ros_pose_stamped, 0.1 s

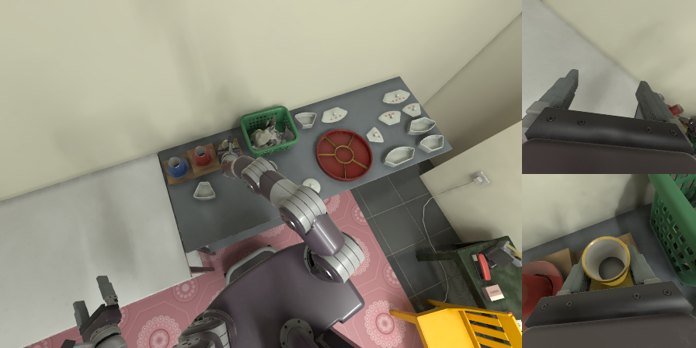R 659 -167 61, 71 -28 -64, -37 -93 0, 57. L 342 448 272, 95 13 -28, 22 -92 33, 94. Base. Camera 154 20 1092, 28 -22 -93, -53 -85 4
right_pose: {position: {x: 0.6587, y: -0.1669, z: 0.0607}, orientation: {x: 0.890, y: -0.170, z: 0.415, w: 0.078}}
right_gripper: {position: 0.0571}
left_pose: {position: {x: 0.3422, y: 0.4479, z: 0.2718}, orientation: {x: 0.775, y: 0.192, z: 0.598, w: 0.064}}
left_gripper: {position: 0.0940}
base: {forward: 0.0000, left: 0.0000, turn_left: 0.000}

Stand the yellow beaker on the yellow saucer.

right_pose: {position: {x: 0.6584, y: -0.1668, z: 0.0608}, orientation: {x: 0.890, y: -0.170, z: 0.415, w: 0.078}}
right_gripper: {position: 0.0821}
left_pose: {position: {x: 0.3421, y: 0.4479, z: 0.2718}, orientation: {x: 0.775, y: 0.192, z: 0.599, w: 0.064}}
